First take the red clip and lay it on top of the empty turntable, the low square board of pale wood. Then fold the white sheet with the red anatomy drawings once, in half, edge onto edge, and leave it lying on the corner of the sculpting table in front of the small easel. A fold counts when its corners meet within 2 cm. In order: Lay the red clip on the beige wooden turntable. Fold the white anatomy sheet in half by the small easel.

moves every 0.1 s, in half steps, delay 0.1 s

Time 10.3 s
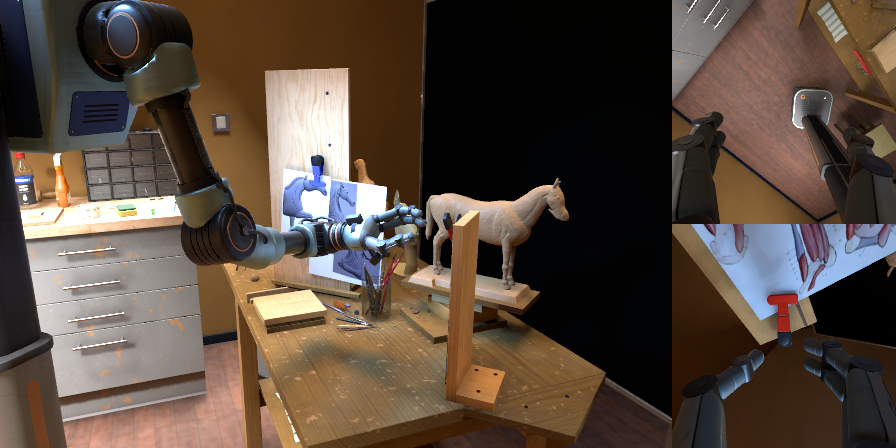C515 R538565491581476447542461582041t500471645i512528646m488528646e453557455 L328508574500600500590500457126t500575645i512426647m488426647e261434534

R539490469t500510498i500492499m500492499
R531490474t500502500i500499500m500499500
R525490480t500506499i500494499m500494499
R520492486t500497502i500501501m500501501
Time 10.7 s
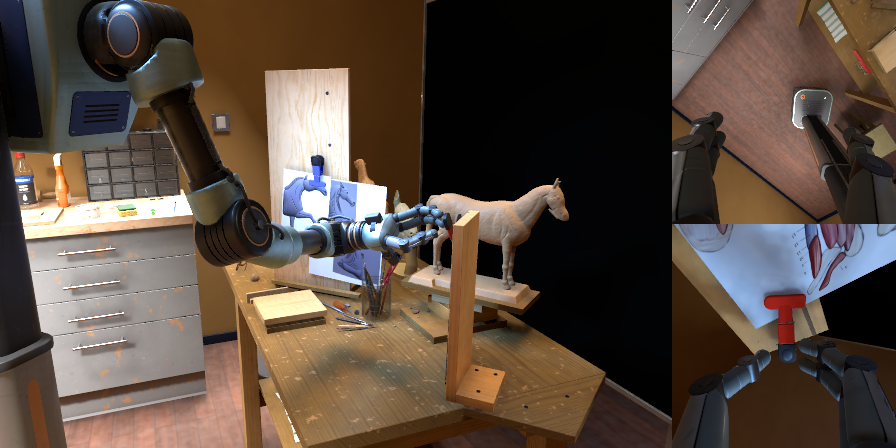C515 R546563485581476447542461582030t500477644i512524646m488524646e459555451 L328508574500600500590500457126t500575645i512426647m488426647e261434534

R513494489
R507496492t500497501
hold
hold
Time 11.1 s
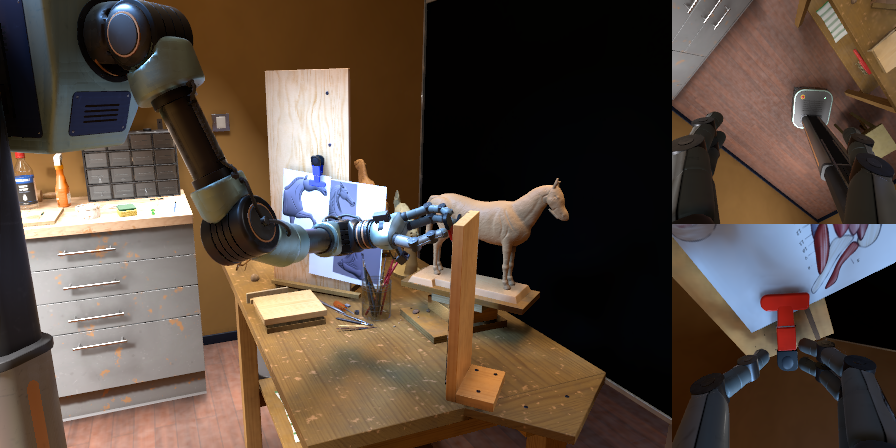C515 R548562484581476447542461582032t500475646i512524647m488524647e460554450 L328508574500600500590500457126t500575645i512426647m488426647e261434534

Rt500505500i500496500m500496500
Ri500495500m500495500
Rt500505500i500495500m500495500
Rt500505500i500495500m500500499
Rt500505500i500500499
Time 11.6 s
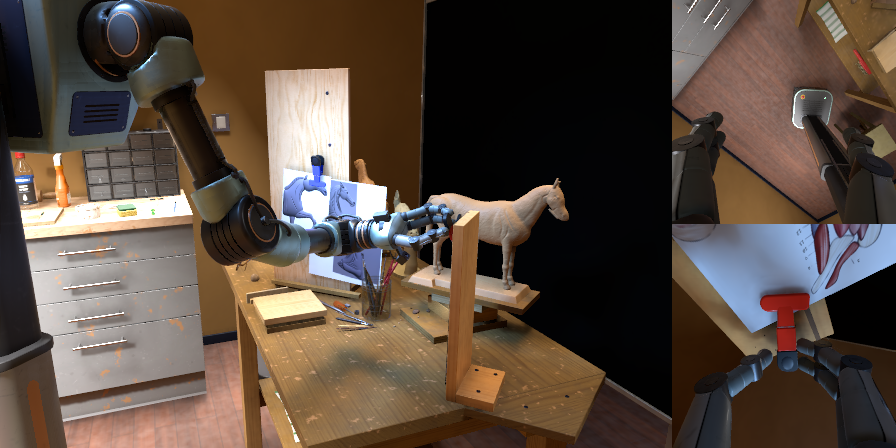C515 R548562484581476447542461582024t500480646i512520647m488522647e460554450 L328508574500600500590500457126t500575645i512426647m488426647e261434534

Rt500505500
Rt500505500
Rt500505500
Rt500507497i500493499m500494499
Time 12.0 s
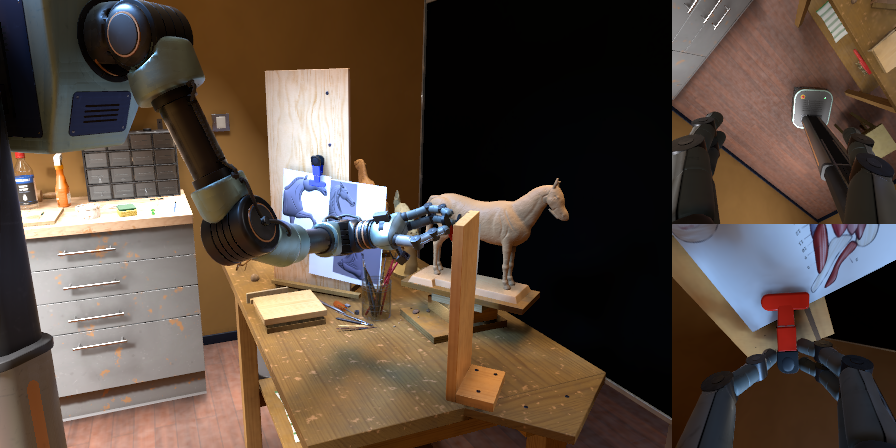C515 R548562484581476447542461582021t500485646i512522646m488523646e460554450 L328508574500600500590500457126t500575645i512426647m488426647e261434534

Rt500515492i500486496m500486496
Rt500521488i500480493m500481494
Ri500482493
Rt500521489i500481493m500482494
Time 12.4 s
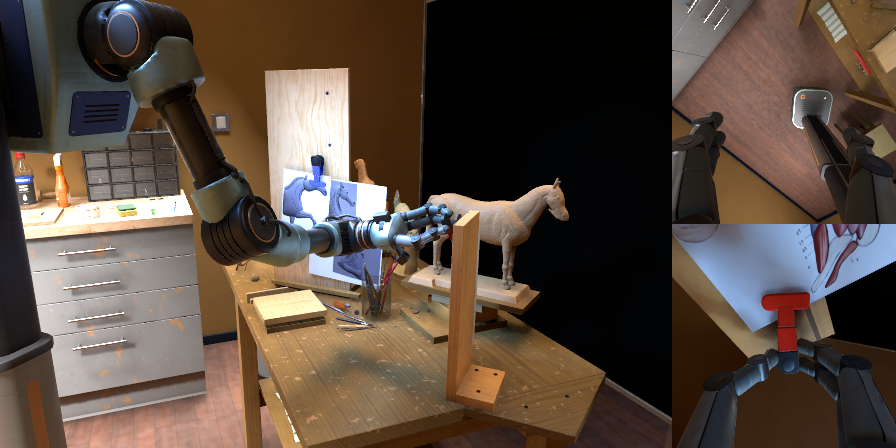C515 R548562484581476447542461582017t500487645i512520646m488522646e460554450 L328508574500600500590500457126t500575645i512426647m488426647e261434534

hold
hold
hold
hold
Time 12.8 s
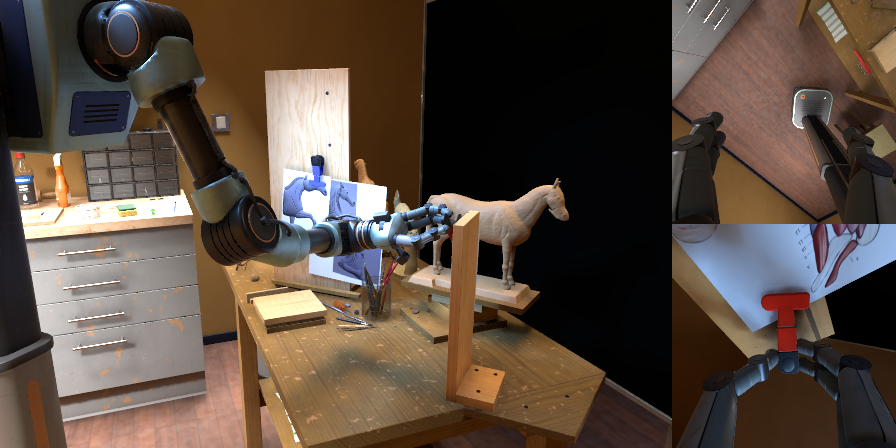C515 R548562484581476447542461582016t500487645i512520646m488521646e460554450 L328508574500600500590500457126t500575645i512426647m488426647e261434534

R496498500
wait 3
R485494505
R473490510
R455488513500498500500
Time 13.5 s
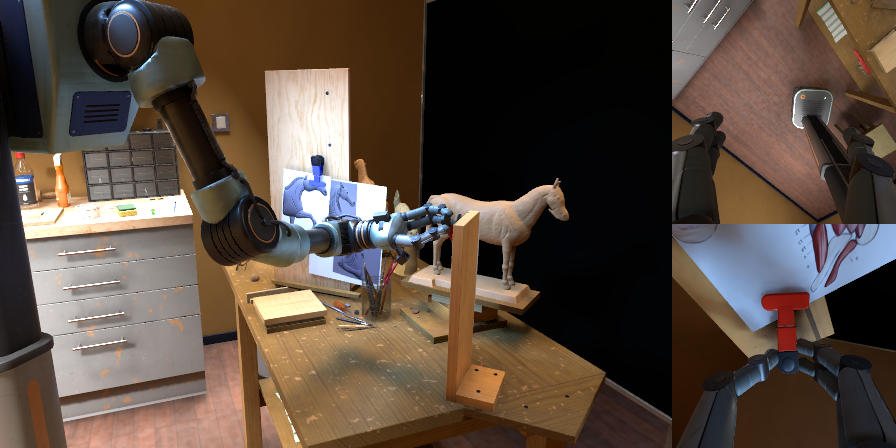C515 R547562485581476447542461582016t500487645i512520646m488521646e458555450 L328508574500600500590500457126t500575645i512426647m488426647e261434534

R443488511500494500500
R425492498503484499500
R410498485503474499500
R399502472501468498500
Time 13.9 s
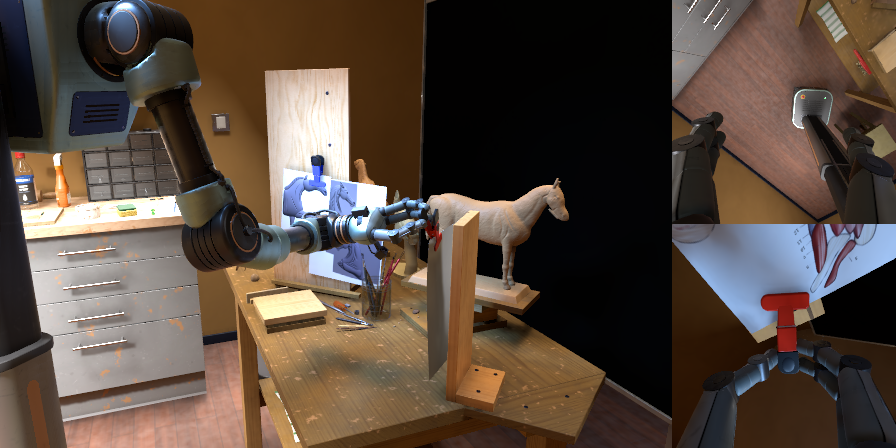C515 R534560486585477453535460585016t500487645i512520646m488521646e447557441 L328509574500600500590500457126t500575645i512426647m488426647e261434534

R392504468501464498500
R393504469501464498500
R394504471501464498500
R392506470501464498500
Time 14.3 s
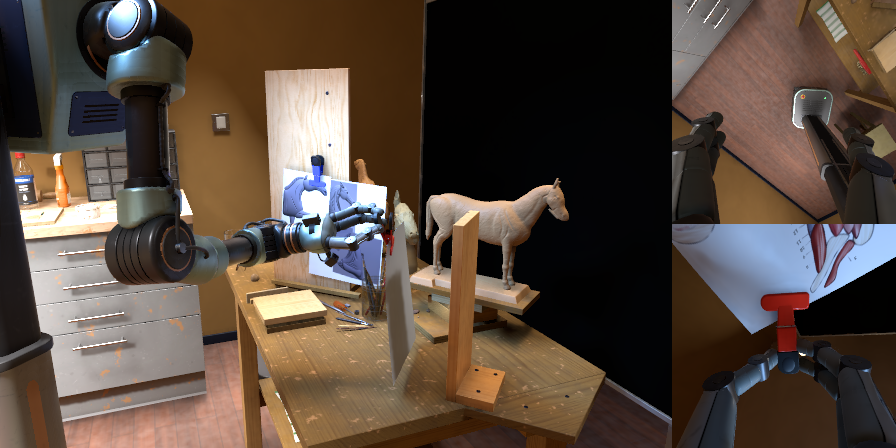C515 R511561481594477476513459590016t500487645i512520646m488521646e422552423 L327508573500600500590500457126t500575645i512426647m488426647e261434534

R395506470501464498500
R399506472501464498500
R408510475501466498500
R434518483503470499500
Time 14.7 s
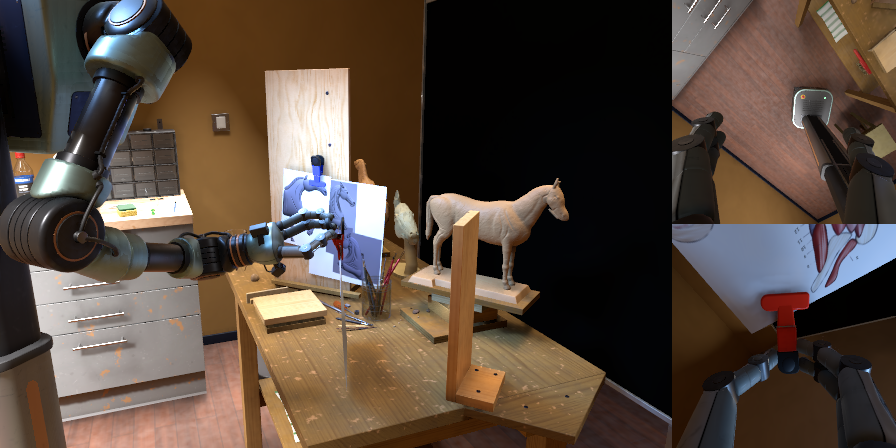C515 R489562476597477501489459590016t500487645i512520646m488521646e398538412 L327508574500600500590500457126t500575645i512426647m488426647e261434534

R471526495502474501500
R516538509500480500500
R553548521500488500500
R576554528499492502500
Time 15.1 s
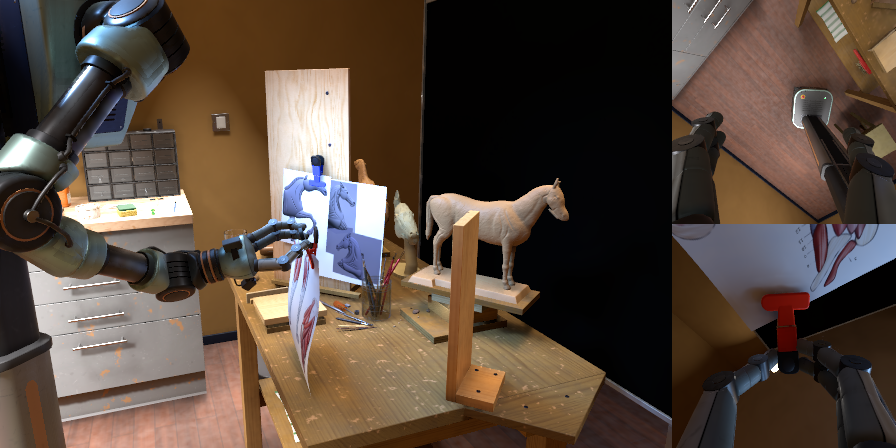C515 R484567476596477516475458587016t500487645i512520646m488521646e398536408 L327508574500600500590500457126t500575645i512426647m488426647e261434534

R581556528496494507500
R576558528494494515500
R568560526491494523500
R561560519490496529500
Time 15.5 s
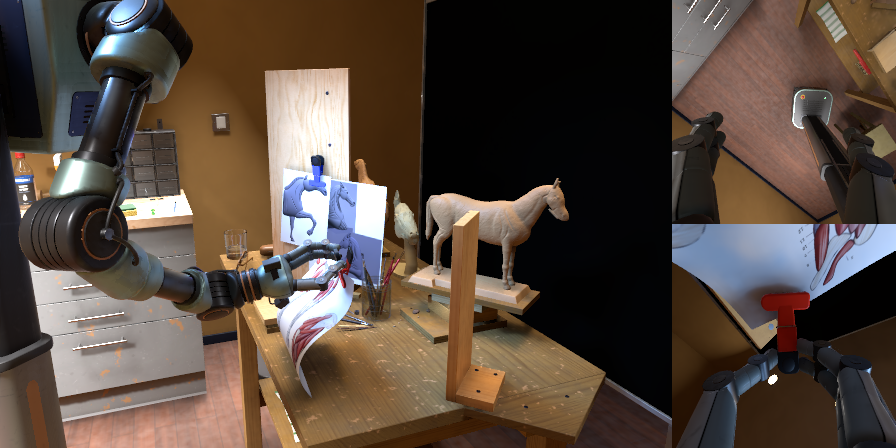C515 R502581483596484523472458587016t500487645i512520646m488521646e420545411 L328508574500600500590500457126t500575645i512426647m488426647e261434534

R559560518488496532500
R553558517487494534500
R549558515486494536500
R541554512485496538500
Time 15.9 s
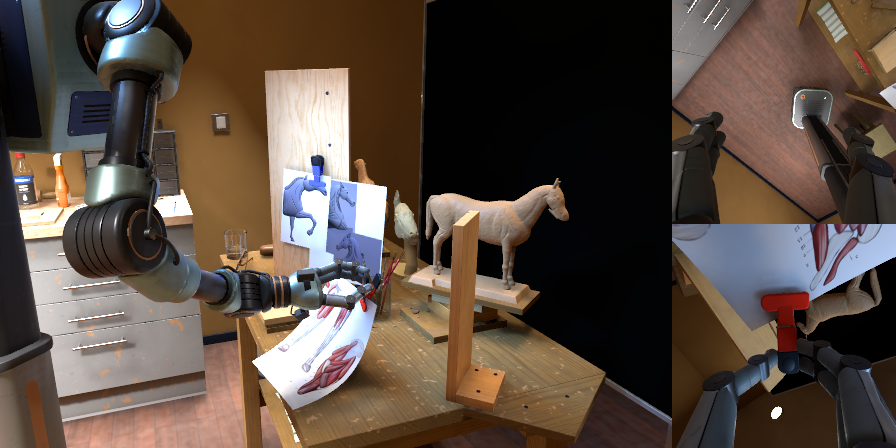C515 R514595487596508527478461589016t500487645i512520646m488522646e433545411 L327508574500600500590500457126t500575645i512426647m488426647e261434534

R533548510484496535500
R528546507484496535500
R525544505484498535500
R520540505484498535500
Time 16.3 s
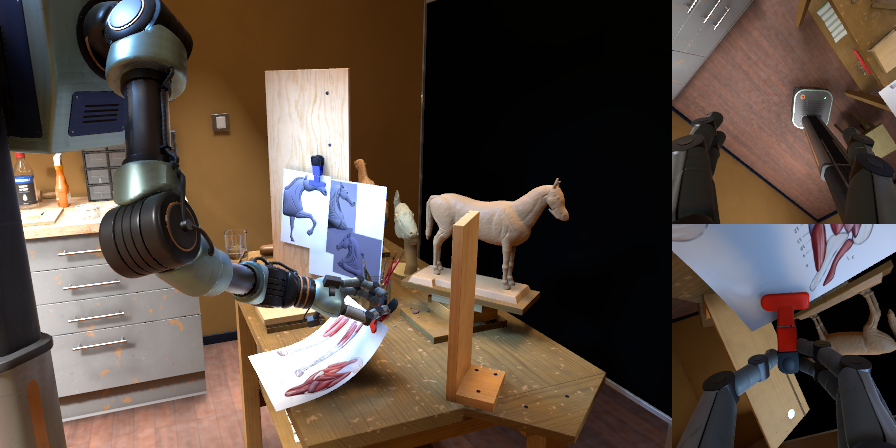C515 R521606489590535527485466593016t500487645i512520646m488522646e443544411 L328508574500600500590500457126t500575645i512426647m488426647e261434534

R517540503484498535500
R515538502484498535500
R515538502486498536500
R515538502484498535500
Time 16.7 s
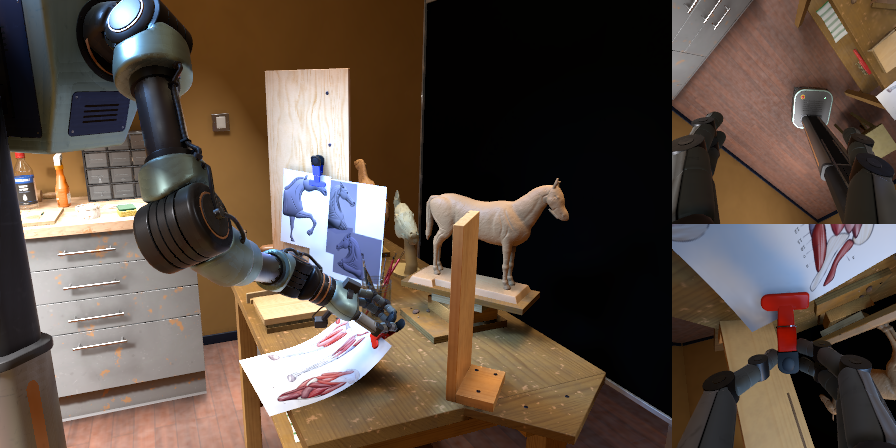C515 R525615490578559523491474596016t500487645i512520646m488521646e454542412 L328508574500600500590500457126t500575645i512426647m488426647e261434534

R514536504484498535500t500520490m500481493
R512534503483498537500
R511532502483500537500
R510530503484500535500
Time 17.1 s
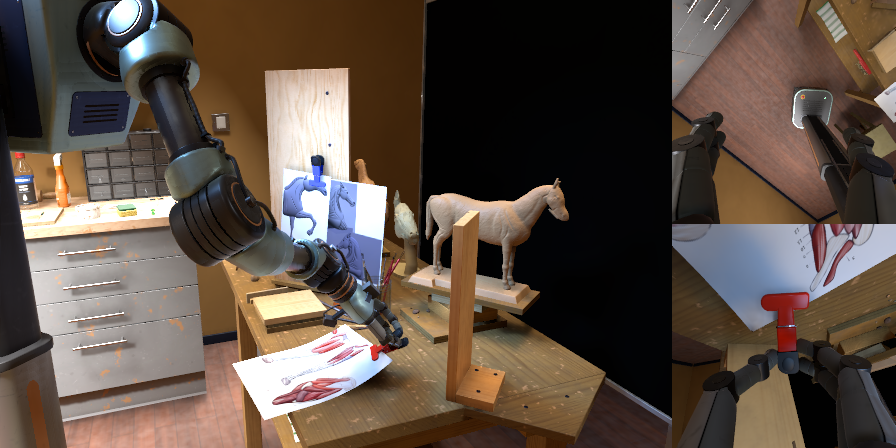C515 R527623490560579516495483598016t500487645i512520646m488521646e463541418 L328508574500600500590500457126t500575645i512426647m488426647e261434534

R510528503483500534500
R510528503483500534500
R509528505484500535500
R507524504487500530500
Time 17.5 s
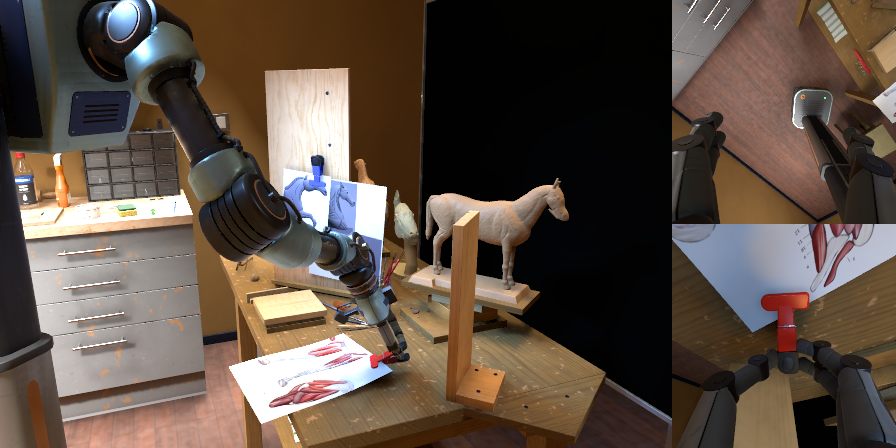C515 R529630491538592506498495600016t500487645i512520646m488521646e469543428 L328508574500600500590500457126t500575645i512426647m488426647e261434534

R505516503491500520500
R502508501494500510500
hold
hold
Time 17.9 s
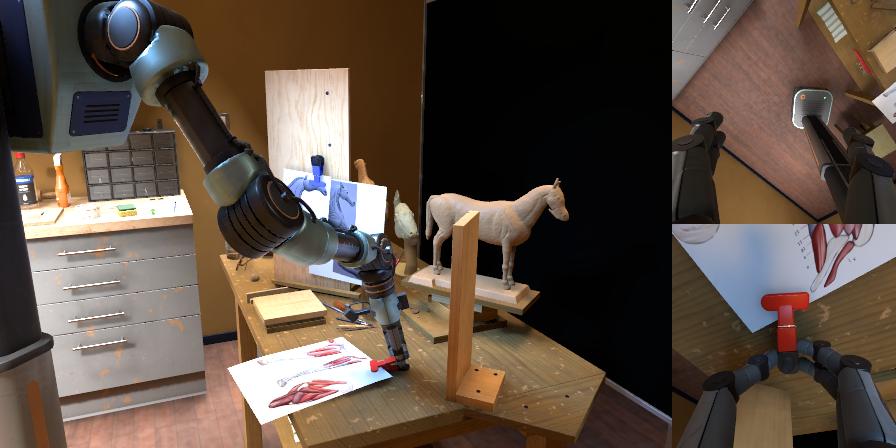C515 R530634492526597500498500600016t500487645i512520646m488521646e471545434 L328508574500600500590500457126t500575645i512426647m488426647e261434534

hold
hold
R498502499
R498506499
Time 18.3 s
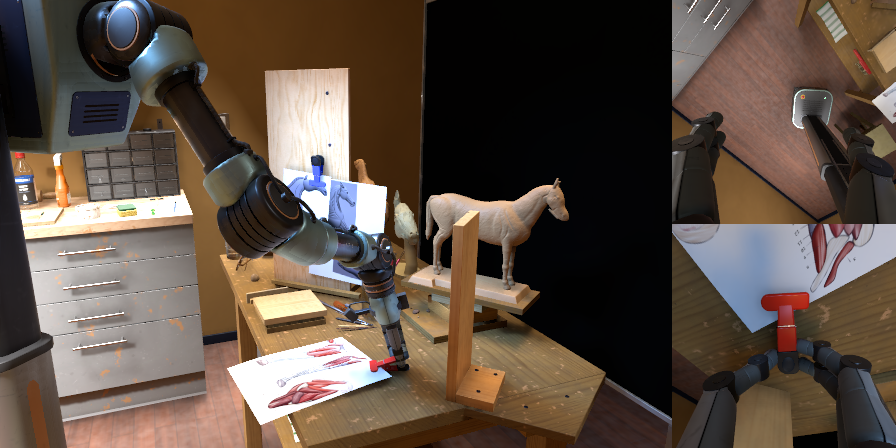C515 R530634492526596500498500600016t500487645i512520646m488521646e471545434 L328508574500600500590500457126t500575645i512426647m488426647e261434534

R499508497
R501506498
R498506499
R498508499
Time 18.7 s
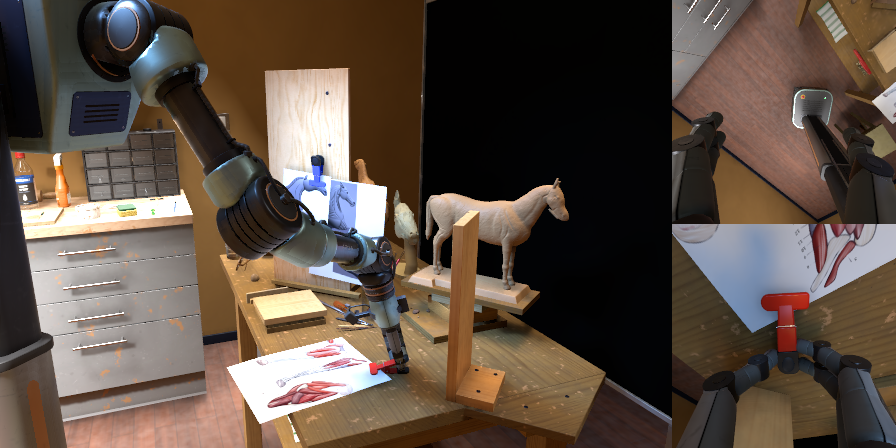C515 R530635492526596500498500600016t500487645i512519646m488521646e470545435 L328508574500600500590500457126t500575645i512426647m488426647e261434534

R498498499
hold
hold
hold
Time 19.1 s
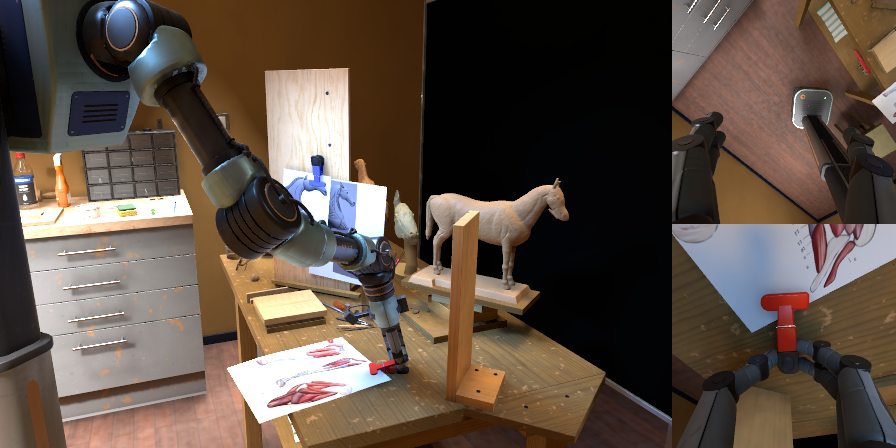C515 R530635492526596500498500600016t500487645i512519646m488521646e470545435 L328508574500600500590500457126t500575645i512426647m488426647e261434534

hold
hold
hold
hold
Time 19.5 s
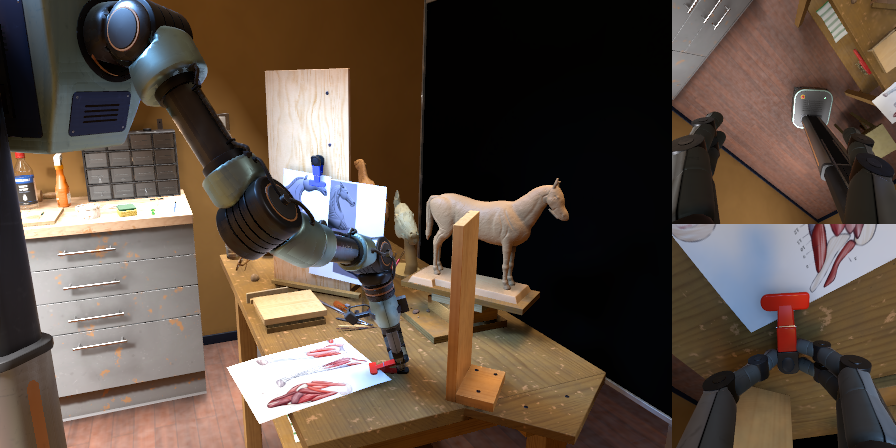C515 R530635492526596500498500600016t500487645i512519646m488521646e470545435 L328508574500600500590500457126t500575645i512426647m488426647e261434534

R503502499500500512500
R505504499500500521500
R506508497499500525500
R506510497498500527500
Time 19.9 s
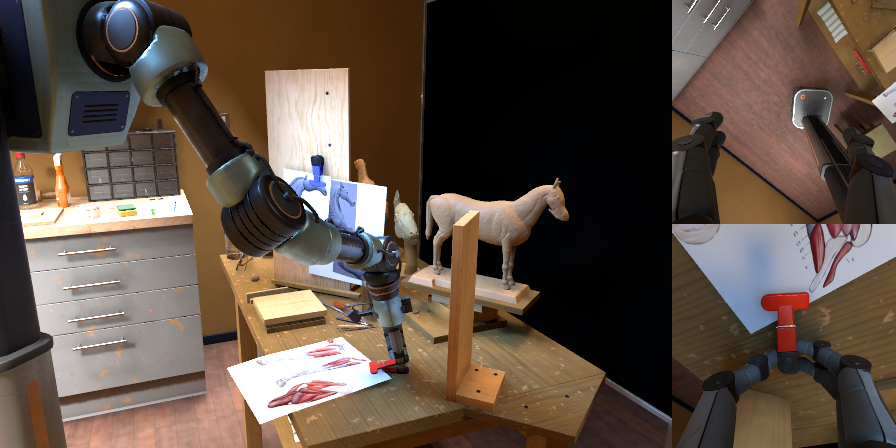C515 R530636492517598500498500600016t500487645i512519646m488521646e474544438 L327508574500600500590500457126t500575645i512426647m488426647e261434534

R506510497498500527500
R506510497499500525500
R510510499499500522500
R514508504500500516500
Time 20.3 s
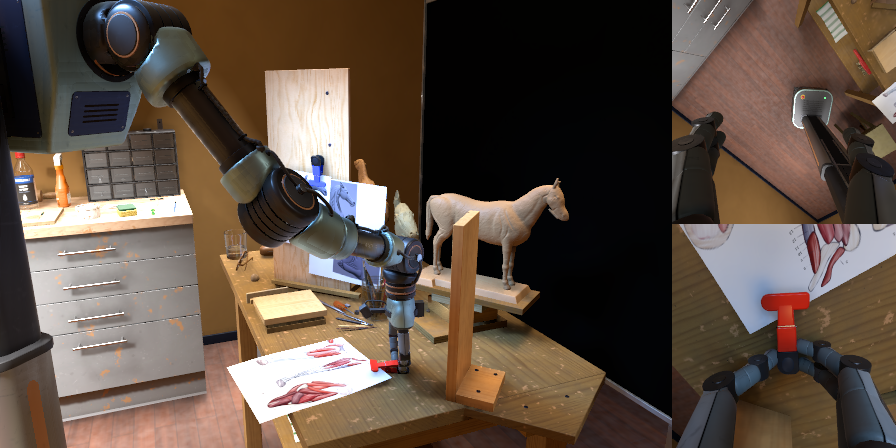C515 R532637492499600500498500600016t500487645i512519646m488521646e478543447 L328508574500600500590500457126t500575645i512426647m488426647e261434534

R520506509499500509500
R525504510
R526502511
R526498511
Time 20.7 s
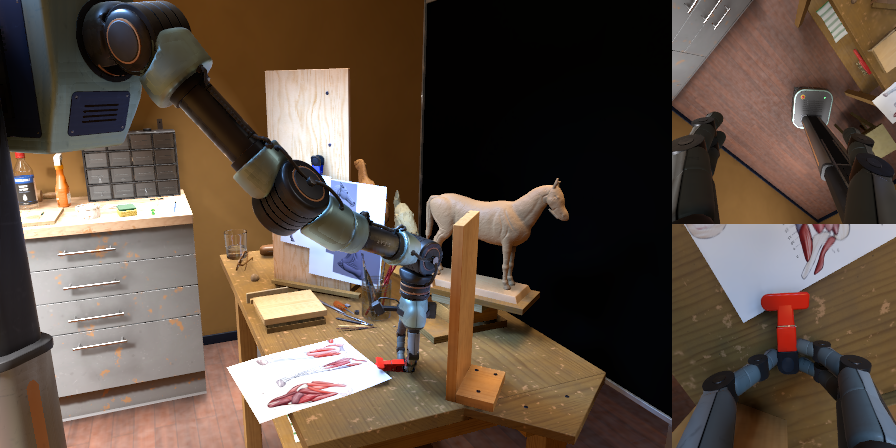C515 R536637494494600500498500600016t500487645i512519646m488521646e482541457 L328508574500600500590500457126t500575645i512426647m488426647e261434534

R518474508
R504448505500502500500
R483440513498508499500
R461444528498514496500
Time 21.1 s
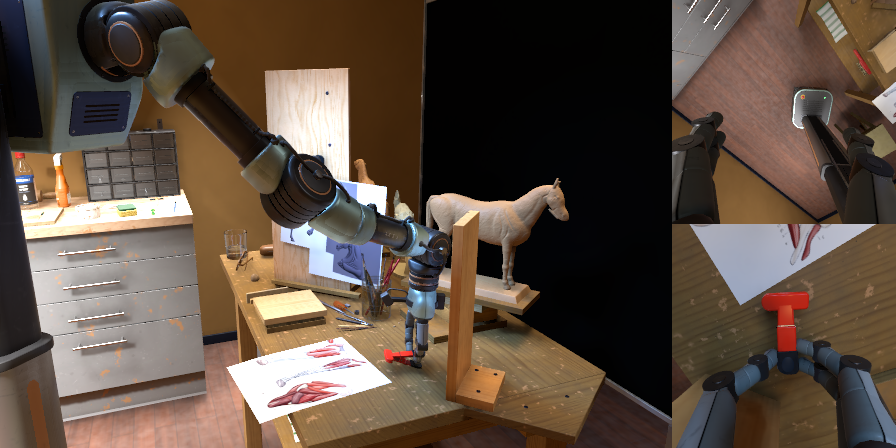C515 R539631496494600500499500600016t500487645i512519646m488521646e483540453 L328508574500600500590500457126t500575645i512426647m488426647e261434534

R438456547497520494500
R425464563498526492500
R417468572496530491500
R418468570496530491500
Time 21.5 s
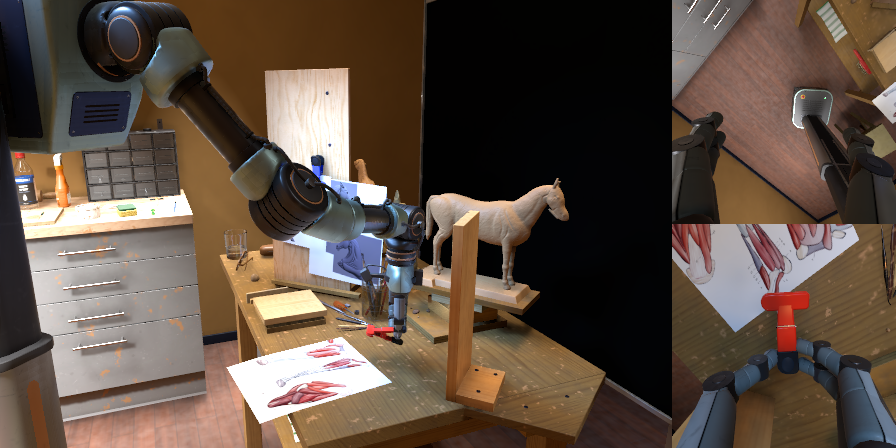C515 R526622507499600498515502599016t500487645i512519646m488521646e476545449 L328508573500600500590500457126t500575645i512426647m488426647e261434534

R418470570497528489500
R422474568497528489500
R420480567496528491500
R419484569496526491500
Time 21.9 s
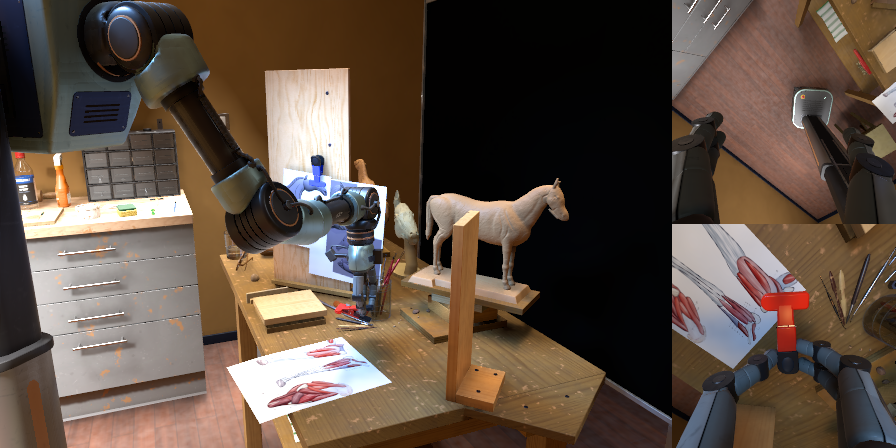C515 R509616523506600495536503593016t500487645i512519646m488521646e464553459 L328508574500600500590500457126t500575645i512426647m488426647e261434534

R418492570496526491500
R417498572498526492500
R418504570497524494500
R419506569497524494500
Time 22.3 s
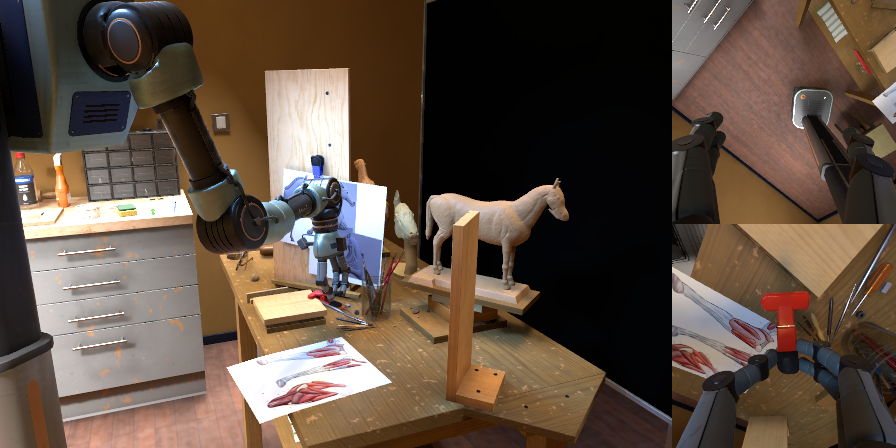C515 R492615538511599490554502584016t500487645i512519646m488521646e447557474 L328508574500600500590500457126t500575645i512426647m488426647e261434534

R418506570496524491500
R422506568496522491500
R432504558498520492500
R451504541499514495500
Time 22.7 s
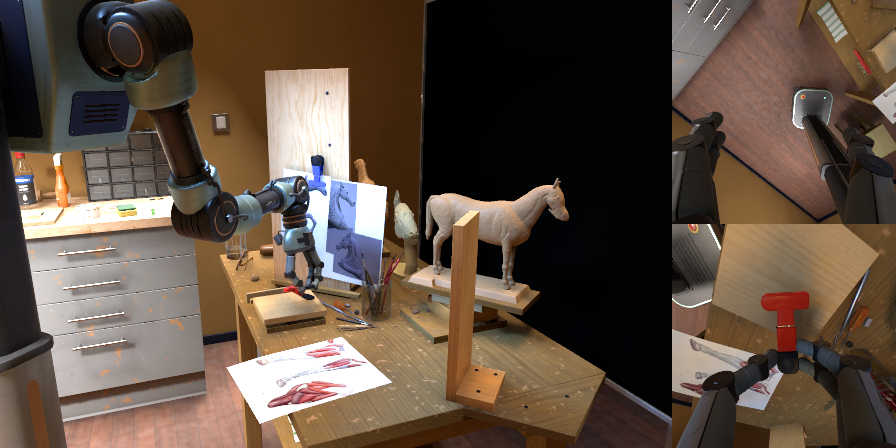C515 R475617553515598485567501574016t500487645i512519646m488521646e434554490 L327508574500600500590500457126t500575645i512426647m488426647e261434534

R474502522501508498500
hold
hold
hold
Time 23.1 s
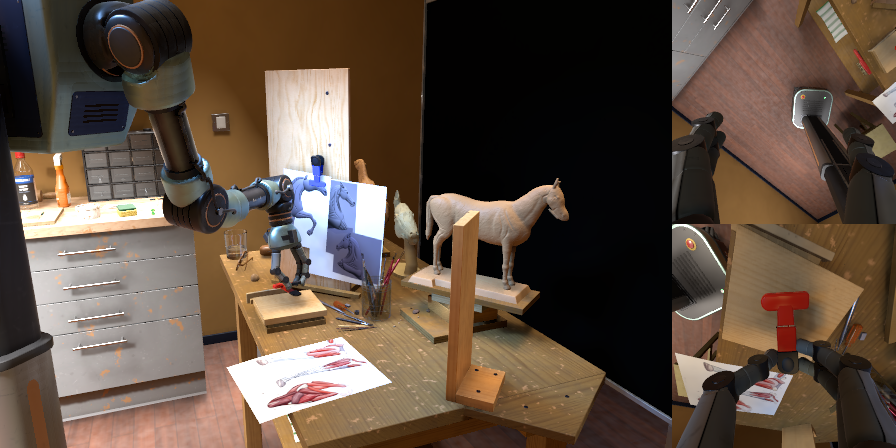C515 R470617557516597484571500570016t500487645i512519646m488521646e432553493 L327509574500600500590500457126t500575645i512426647m488426647e261434534

hold
hold
hold
R502500497
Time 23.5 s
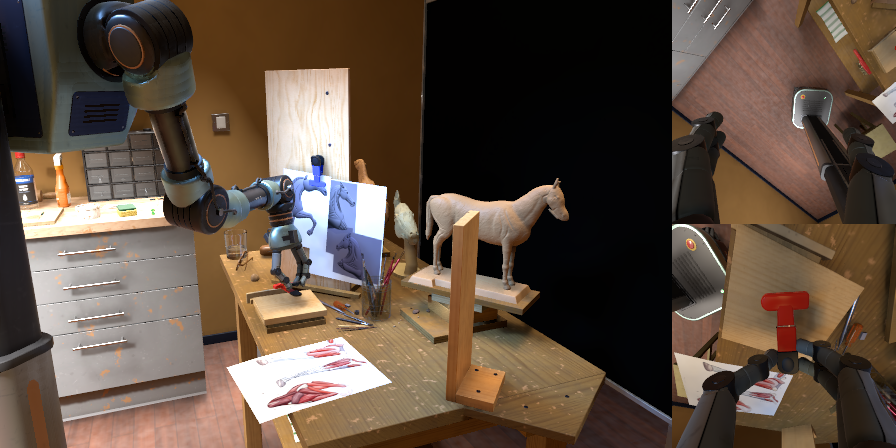C515 R470617557515598484571500571016t500487645i512519646m488521646e432553492 L328508574500600500590500457126t500575645i512426647m488426647e261434534

hold
hold
hold
Rt500520491
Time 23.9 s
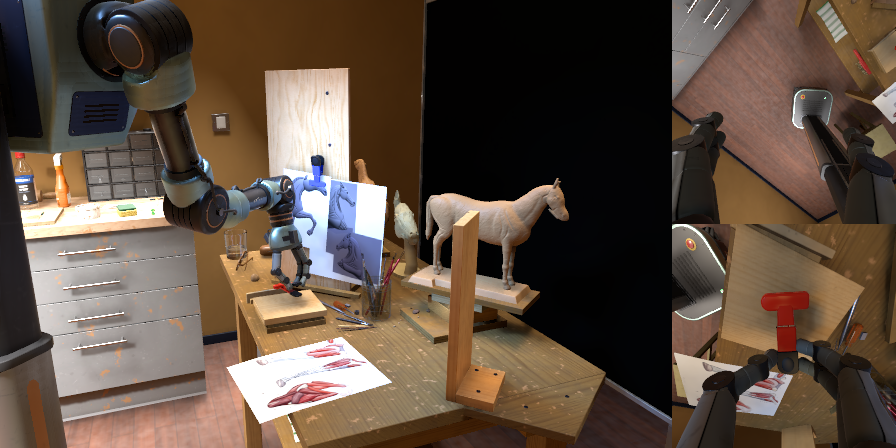C515 R471618557515598484571500571016t500487645i512519646m488521646e432553492 L328508574500600500590500457126t500575645i512426647m488426647e261434534

R501504498t500522489i500479491m500479492
R501516498t500523488
R501526498t500524488i500479491
R501532498
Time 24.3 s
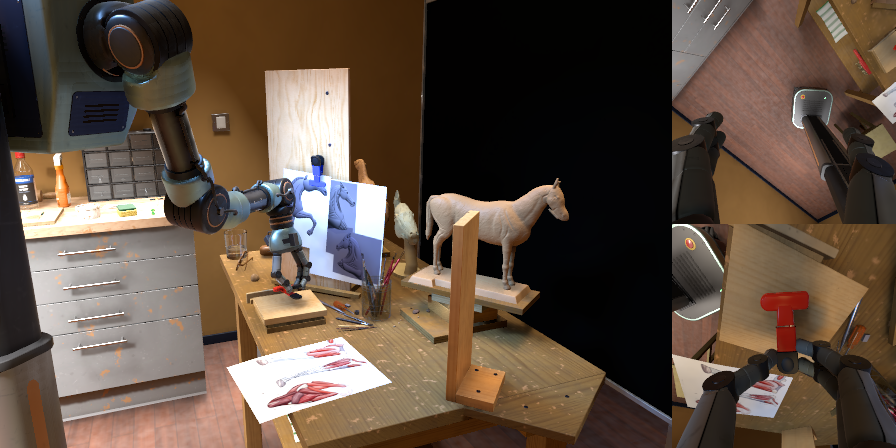C515 R471620557515598484571500571016t500486645i512519646m488521646e432553493 L327508574500600500590500457126t500575645i512426647m488426647e261434534

R501528498
R501518498
R501508498t500512495i500489497m500489497
Rt500500499i500499500m500499500
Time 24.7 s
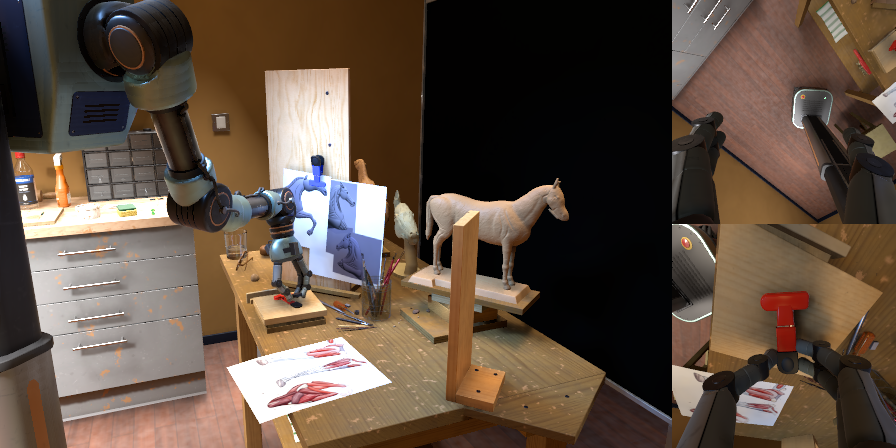C515 R471625557515598484571500571017t500486645i512519646m488521646e433553493 L328508574500600500590500457126t500575645i512426647m488426647e261434534

R500500496t500499500i500501500m500501500
Rt500498500i500503500m500503500
Rt500497500i500504500m500504500
Rt500491500i500505500m500505500
